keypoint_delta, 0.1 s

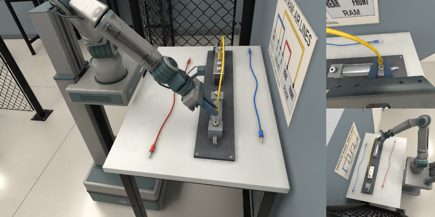R 115 557 627, 69 71 -14, -19 -2 -98, 14. Base. Camera 1542, -7 64 76, 99 11 0

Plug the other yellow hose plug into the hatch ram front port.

R499503500498500487502501514 B500500500
